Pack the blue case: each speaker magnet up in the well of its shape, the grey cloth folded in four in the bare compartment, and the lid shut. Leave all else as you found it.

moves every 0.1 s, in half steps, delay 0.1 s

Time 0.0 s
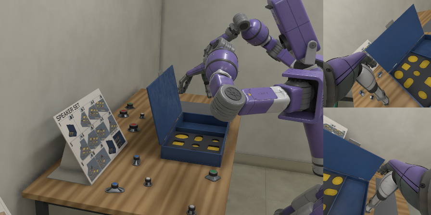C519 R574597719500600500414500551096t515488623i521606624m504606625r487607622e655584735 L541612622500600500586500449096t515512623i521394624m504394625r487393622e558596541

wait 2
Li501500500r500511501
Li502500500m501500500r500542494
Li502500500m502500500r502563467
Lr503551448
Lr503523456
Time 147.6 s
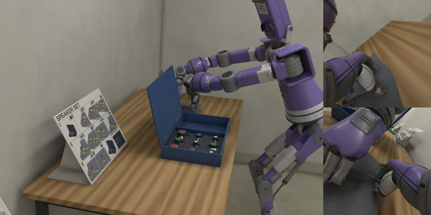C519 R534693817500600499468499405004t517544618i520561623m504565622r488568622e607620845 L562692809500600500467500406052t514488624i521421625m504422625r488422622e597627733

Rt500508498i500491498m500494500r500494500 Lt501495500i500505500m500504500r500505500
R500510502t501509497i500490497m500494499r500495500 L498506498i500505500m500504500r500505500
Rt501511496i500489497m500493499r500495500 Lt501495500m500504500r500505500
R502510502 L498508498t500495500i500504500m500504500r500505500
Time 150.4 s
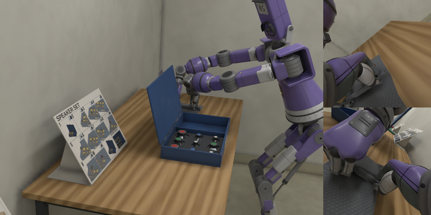C519 R534692817500600500468499405000t518543621i521559625m504559625r488552621e607619846 L562692809500600500467500406000t514465625i521449626m504450626r488453622e597627733

Li498517492
hold
hold
hold
R500494502502500498500 L498494498
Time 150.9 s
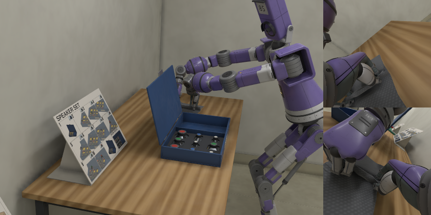C519 R534692817500600500468499405000t518543621i521559625m504559625r488552621e607619846 L562692809500600500467500406000t514463625i520448626m503450626r488453622e597627733

R500478502 L498478498
R500460500m501491496 L498458500e483474481
R500450498i499484494 L500450500e483468481
R502456500 L500456500e486474486
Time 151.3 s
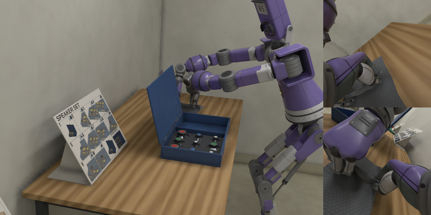C519 R534687817500600501468501405000t517543621i521558625m504558625r488552621e607616848 L562687809500600500467500406000t514463625i520449626m503450626r488453622e595625731

R500472500 L502470500500500498500
R500486502t501519491m500491496 L500486500
L500494500
hold
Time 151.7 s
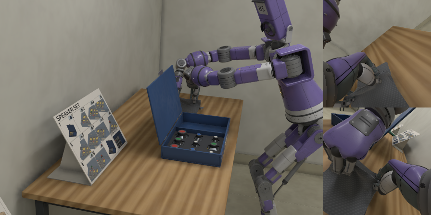C519 R534681817500600501468501405000t518543622i522557625m504557625r488552621e608613850 L562680809500600500467500405000t514463625i520449626m503450626r488453622e593621728

Rr500499500
R500498500 L500498500
R500476500m501492497 L500478500
R500450500 L500452500
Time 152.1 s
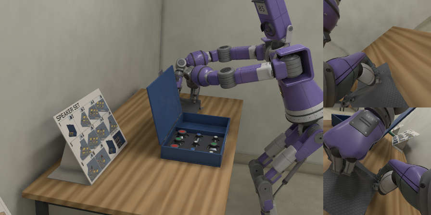C519 R534680817501600501468501405000t518543622i522557625m504557625r488551621e608613850 L562680809500600500467500405000t514463625i520448626m503450626r488453622e593621728

R500428498t500520491i497484493 L500428500
R501418496e504454515 L501416496e483450481
R506416485m500491496 L505416482e479442463
R513422466498500500500 L513422466
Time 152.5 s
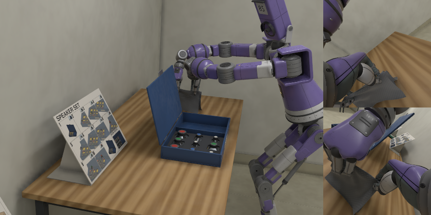C519 R534664817500600501468501405000t517543622i519558625m504557625r488551621e609606853 L562664808500600500467500405000t514463625i520448626m503450626r488453622e590614725

R523444439496498499500 L525446439500496498500
R531464416494496501500 L534466416
R536484404492496503500 L536484404500496498500
R539490401492498503500e504492503 L539490401500496500500
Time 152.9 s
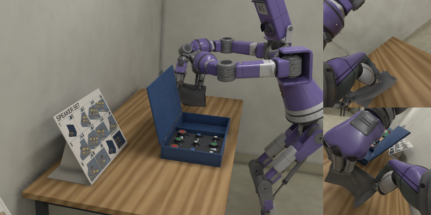C519 R539654802499600498469498405000t517543622i519558625m504556625r488551621e611600856 L568653794500600500469500405000t514463625i520448626m503450626r488453622e586608708

R538494403492498501500e493490493 L541494401
R539494401492496503500e490492488 L541496399500496498500
R539496401492496503500e488498486 L539498401
R537494400492496503500e479496477 L539494401500496498500
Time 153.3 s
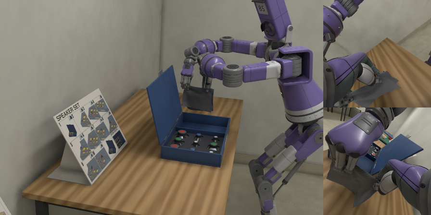C519 R547652784498600493471492405000t517543622i519558625m504556625r488551621e610598855 L575652775500600500472500404000t514463625i520448626m503450626r488453622e589607683

R537496400492496501500e476496472 L539498401
R535498400492496501500e473494466 L535500398498496500500
R524512402e466496453 L522512402502498498500
R509524408500498502500e462500442 L509526408507498497500
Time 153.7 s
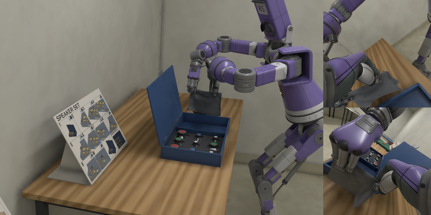C519 R555652759497599487474486404000t517543622i519558625m504556625r488551621e605597849 L583652751499600501475501403000t514463625i520449626m503450626r487453622e599607662

R494538418504498501500e459508431 L496540419509500495500
R485546421504500499500e459514421 L487548423509500495500
R482548427506500499500 L482548429508500497500
R482548429506500499500 L480548428508500497500
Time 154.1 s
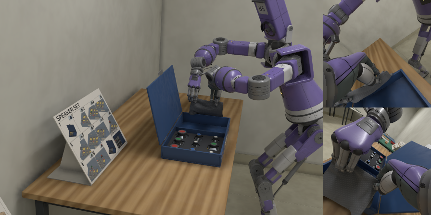C519 R554660741498599489475489404000t517543622i519558625m504556625r488551621e597598834 L582660734502600508475508403000t514463625i520449626m503450626r487453622e612611648

R482550431506500499500 L482552427508500497500
R480554430506500499500 L482554429510500497500
R483556439506500499500 L485556439510500497500
R485554449506502501500e494528430 L487556450508500497500
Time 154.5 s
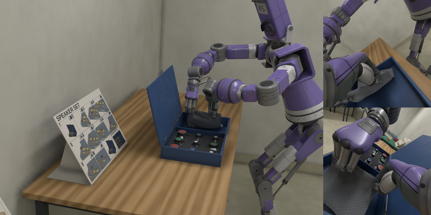C519 R550670728499600494475494403000t517543622i519558625m504556625r488551621e591605816 L579670721504599514476515404000t514463625i520449626m503450626r487453622e621615642

R488554458506500501500e499528437 L490556458506500499500
R491556464504500501500e502532442 L491556464506500499500
R492546473504500501500 L492546473506500499500
R495538479 L495538479504500499500
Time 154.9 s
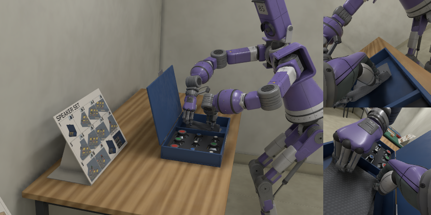C519 R548682719500600498475498403000t517543622i519558625m504556625r488551621e591612802 L576682712505598520476521405000t514463625i520448626m503450626r487453622e623620642

R496526485502500500500 L498528486502500498500
R497518492 L497518492502500500500
L499508496
L500504498500500500500
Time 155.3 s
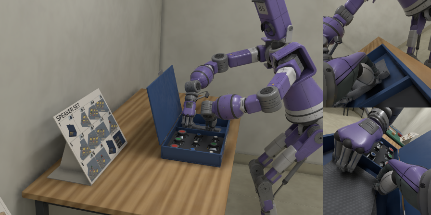C519 R547688715500600500475500403000t517543622i519558625m504556625r488551621e592616795 L575688708506597523476524406000t514463625i520449626m503450626r487453622e624622643

hold
hold
hold
hold
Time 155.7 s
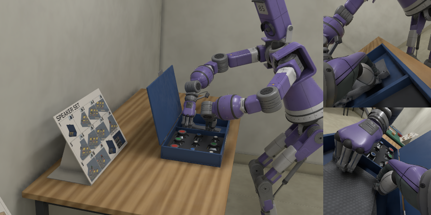C519 R547688715500600500475500403000t517543622i519558625m504556625r488551621e592616795 L575688708506597523476524406000t514463625i520449626m503450626r487453622e624623643

hold
hold
hold
Rt501513494i501488495m500495497r500503501e502510500 Lt504475490i500511495m502506496r500497500
Rt499499500i502498499m500502499r500509501 Lt502493496i501496499m501495498r500492500
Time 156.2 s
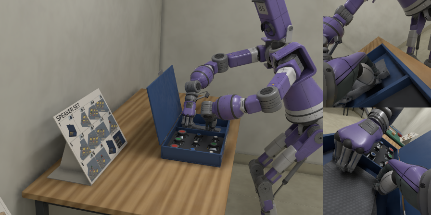C519 R547688715500600500475500403000t517543622i519558625m504556625r488551621e592616796 L576688708506597523476524406000t514463625i520449626m503450626r487453622e624623643

Rt498487502i502506500m500508500r500510500 Lt501507499i501488500m501490498r499480502
Rt498485503i501508500m500508500 Lt501510499i500485500m500488499r500485501
Rt498486503m500507501r500507500 Lt500512500m500488500r500492499
R500500498t500494501m500503500 Lt500506500i500496500m500494501r501498498
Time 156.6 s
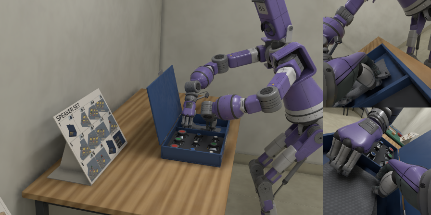C519 R547688716500600500475500403018t515531624i521564625m504564625r488561622e593617796 L576688708506597523476524406016t515469624i521436625m504438625r487435623e624623643

Rt500499500 Lt500502501
Lt500500501r500499500
Re502508500 Li500501500m500501500
hold
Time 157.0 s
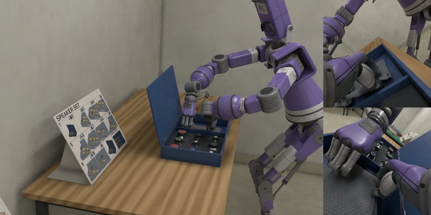C519 R547688715500600500475500403023t515528624i521566625m504566625r488566622e593618796 L576688708506597523476524406023t515473625i521434625m504434625r488434621e624623643

hold
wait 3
R499492496 L499492496
R497484490e501502494 L497484490
R496470485e499500492 L496470485
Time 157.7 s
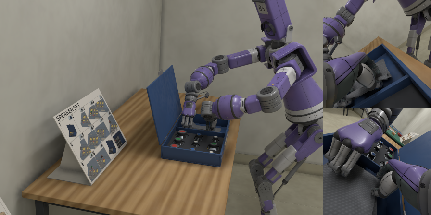C519 R547688715500600500475500403023t515528624i521566625m504566625r488566622e593618795 L575688708506597523476524406022t515472625i521435625m504435625r487434622e624622643

R496460483e497490490 L496460483
R494446483 L496448483
R496440487t500498500i500502500m500502500r500503500 L496442485
R502430498500502500500t500492500i500508500m500508500r500509500 L493428491e504468488
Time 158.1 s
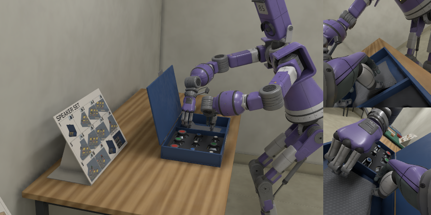C519 R546681712500600500475500403023t515528624i521566625m504566625r488566622e592616794 L575681705506597523476524406022t515472625i521435625m504435625r487434622e625619641

R510424514t500487500i500513500m500513500r500511500 L491420495500498500500t500501500i500498500m500498500r500498500e504466488
R526440544498510502500t500483500i500516500m500516500r500512500 L474414496500484500500t500507500i500492500m500492500r500493500e506468489
R544466571493516503500t500482500i500517500m500517500r500514500 L456416496500466498500t500511500i500489500m500489500r500489500e508470489
R556482589492520503500t500482500i500517500m500517500r500517500 L442414496500454498500
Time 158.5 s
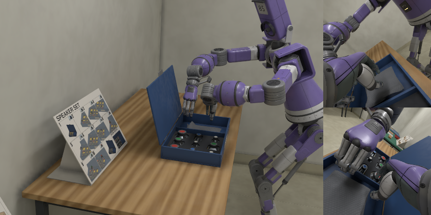C519 R548665715499600499472499404048t515516625i521579625m504579625r488577622e590607802 L572663703505597523480524405027t515474625i521432625m504432625r487432622e626612638

R560488590492520501500t500487500i500513500m500513500r500516499 L436418495500452500500
R560490590494520501500e530478612 L434420492500452500500
R558490589494520501500 L434422492500454500500
R558490589494518501500 L434422492498454500500
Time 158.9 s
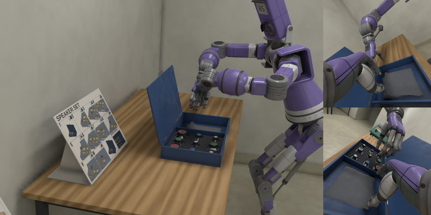C519 R559662731496600494459493409082t515498625i521596625m504596625r488595622e594602828 L560647702498597524510524403044t515483625i521424625m504424625r487423622e627606637

R558492589493518503500 L434422492498454500500
R558492589493520503500 L436420495500452500500
R556492585494520501500 L436420495500452500500e480464511
R550492576494516501500 L434420492500452500500
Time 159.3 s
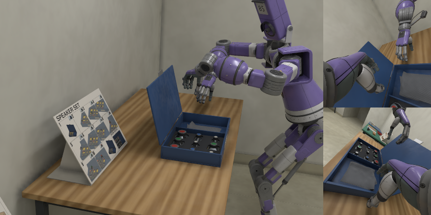C519 R571660750492599490447487416085t515497625i521597625m504597625r488597621e607603850 L546631700491597521542523412044t515483625i521423625m504423625r487423622e623601639

R540494560496512501500 L434422494498454500500
R527498538498508500500 L432426496498454500500
R513498522500504500500 L428430498498450502500
R505500509500502500500 L419448502498448500500
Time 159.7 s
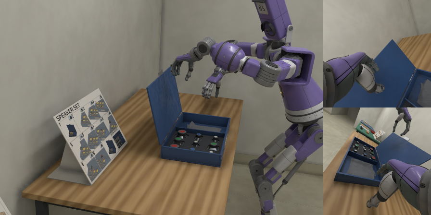C519 R581658765489599487438483423085t515497625i521597625m504597625r488597621e620605863 L531613699485598516570522432044t515483625i521423625m504423625r487423622e616593644

R501500504 L409468511498448500500e446462555
L417490516498456500500e451470558
L431504516498464502500
L456512510498476502500
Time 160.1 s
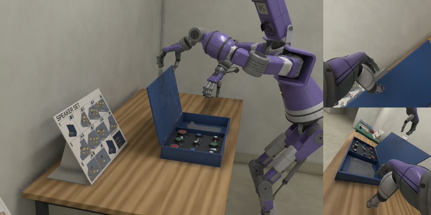C519 R582658767489598487437483424085t515497625i521597625m504597625r488597621e621605864 L511603700481598509591521465044t515483625i521423625m504423625r487423622e605585655

L473508506500486502500
L488506502500494500500
L496504501
hold
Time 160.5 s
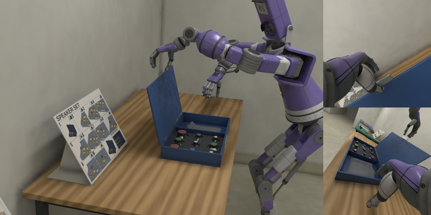C519 R582658767489598487437483424085t515497625i521597625m504597625r488597621e621605864 L505604701479598506595522476044t515483625i521423625m504423625r487423622e601584660

hold
L502512500t500496500i500502500m500502500r500502500
L506524501t500490500i500508500m500508500r500508500
L506530499t500487500i500512500m500512500r500512500
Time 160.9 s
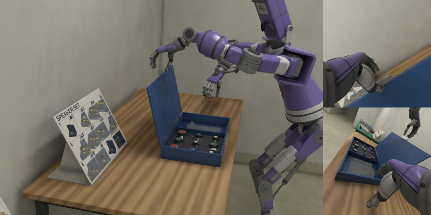C519 R582658767489598487437483424085t515497625i521597625m504597625r488597621e621605864 L505605702479598506595521476043t515482625i521424625m504424625r487423622e601585660

L507528497t500496499i500501500m500501500r500506500
L508522497t501488497i500506499m500503499r500506500
L510514497t500497500i500504500m500504500
L514506498502500502500t501493498i500506499m500504499
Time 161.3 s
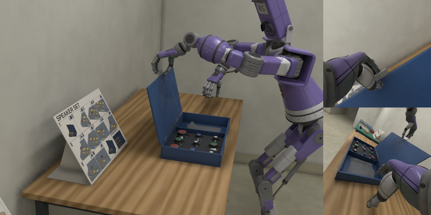C519 R582658767489598487437483424085t515497625i521597625m504597625r488597621e621605864 L506611701479598506595521476026t515473624i521431625m504431625r487433622e603588657

L521498495t501486495i499510497m500506498
L532494490503500505500t502476490i499514495m500508497r501505499
L544490486505500505500t502481493
L559490482507500507500t501491497i500509497m500503499e552502449
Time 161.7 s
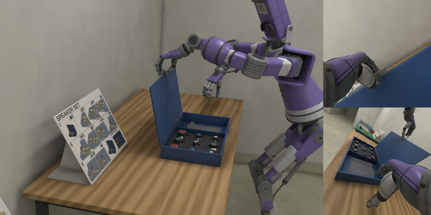C519 R581658767489598487437483424085t515497625i521597625m504597625r488597621e621605864 L510611700478597506594523476006t516459621i520440624m504437624r487436622e607589653

Re498492500 L572490480507500509500t500496499i500508498m500502500e565504443
L584494476509500509500t500499500i500505499e578510439
L591500475511502510500t500502501i500502500m500500501r499500500
L593508475508504511500t499504502i500501500m500499501
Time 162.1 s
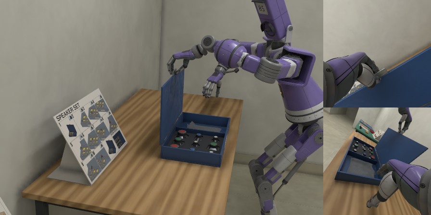C519 R581658767489598487437483424085t515497625i521597625m504597625r488597621e621604864 L525609696471595512592531478002t516458621i521441624m504440624r488439621e620590641

L593514475508504511500t500502501m500500501
L593522475509504509500t500499500m500501500r501500500
L593528475509504509500t500497499i500499500m500501499
L588534476508506511500t500498499i500498500m500499499r501499500
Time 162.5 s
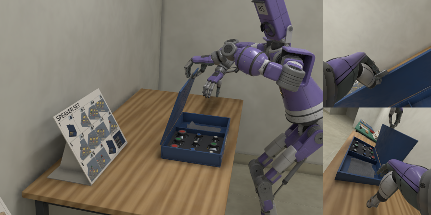C519 R582658767489598487437483424085t515497625i521597625m504597625r488597621e621604864 L542611692464591518589540478006t516461623i521441624m504439625r487439621e642595630

L586542476508506511500t500497499i500500499m500500499r500501500
L580550479506506511500t500499499i500499500m500499500r500499500
L578560481506508511500t500501499i500498500m500497500r500497500
L571566482506508513500t500503499i500497500r500496500e597504514
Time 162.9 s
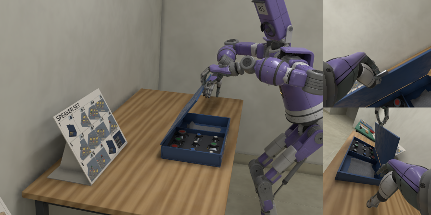C519 R582658767489598487437483424085t515497625i521597625m504597625r488597621e621604864 L563621686456586525584550477005t516460622i521440624m504439624r488439621e667597627

L565572483504508513500t501502499i500498500m500498500e585506516
L559576484504508513500t501502499m500499500r500498500e570514518
L555580486502508512500i500499500m500498500r500498500
L548584489502508512500
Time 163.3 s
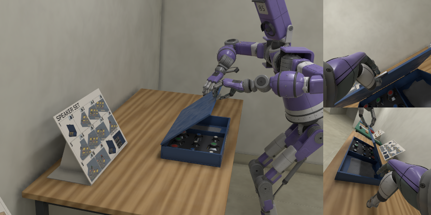C519 R582657767489598487437482424085t515497625i521597625m504597625r488597621e621604864 L577635683449580531577559475012t516465621i521438624m504437624r488435621e686599630

L544590490502508512500t500503501i500497501m500498501r500497500
L536592491500508512500t500506502i500496501m500497501
L529592494500508512500t499509502i500495501m500497501r499498500
L521586497500508512500t499508502m500497501
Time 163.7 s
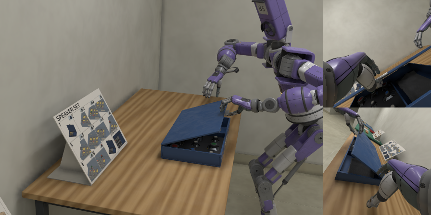C519 R582658767489598487437483424085t515497625i521597625m504597625r488597621e621604864 L587654681443574535569567471021t516471623i521435625m504434624r488432621e694605633

L516576500499508510500e452504483
L510564499499506508500t499502501r500499500e410466467
L504552499499502506500t499499500i500499500e393460468
L500540500497502506500t499497500e406476480
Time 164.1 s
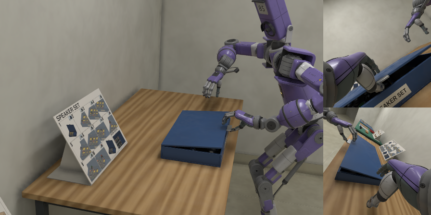C519 R582658767489598487437483424085t515497625i521597625m504597625r488597621e621604864 L590670680438569538561572468034t515481625i521432625m504431625r487431621e683606630

L500526500497502506500t499495500e436494493
L500516502t499492499e458498496
L500516500500500502500t500493499
L500514500t500497499
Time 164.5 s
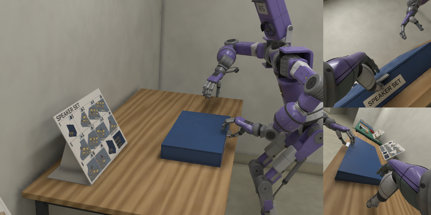C519 R582658767489598487437483424085t515497625i521597625m504597625r488597621e621604864 L591677680436567538558574466032t514478625i521431625m504431625r487430621e668603627

L500510500t501500500
L500506500
hold
hold
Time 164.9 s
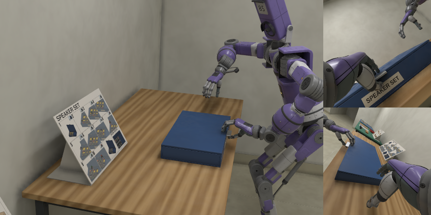C519 R582658767489598487437483424085t515497625i521597625m504597625r488597621e621604864 L590679680436567538558574466029t515475624i521431625m504431625r487430621e664603627

hold
L515500496500500502500
L532500488e516492498
L545498482e525486498
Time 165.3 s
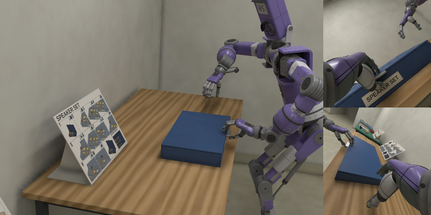C519 R582658767489598487437483424085t515497625i521597625m504597625r488597621e621604864 L591679680436567538557575466030t515476624i521431625m504431625r487430621e664603627

Re500502500 L550492479t500503500i500497500m500497500r500497500e528478500
L548470477t500508500i500492500m500491500r500492500e550460503
L541446480t500514500i500487500m500486500r500487500e564444507
L531442484t500517500i500484500m500483500r500485500e553444510
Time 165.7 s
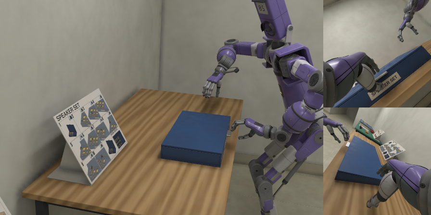C519 R581657767489598487437483424085t515497625i521597625m504597625r488597621e621604864 L602674675435566537557575466040t515481625i521425625m504425625r487425622e672598628

L520456491500502500500t500518500i500483500m500483500r500483500
L509474495
hold
hold
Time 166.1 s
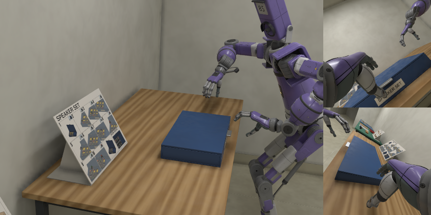C519 R582658767489598487437483424085t515497625i521597625m504597625r488597621e621604864 L606666673436567538557575466078t515500625i521407625m504406626r487406622e681589629

hold
hold
hold
hold
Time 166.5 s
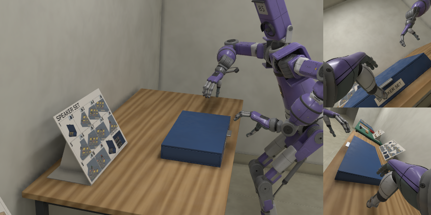C519 R582658767489598487437483424085t515497625i521597625m504597625r488597621e621604864 L606666673436566538557575466080t515501625i521406625m504406625r487405622e680589629

hold
hold
hold
hold
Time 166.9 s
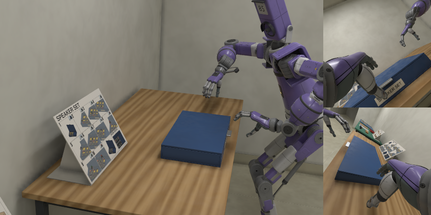C519 R582658767489598487437483424085t515497625i521597625m504597625r488597621e621604864 L606666673436566538557575466080t515501625i521406625m504406625r487405622e680589629

done
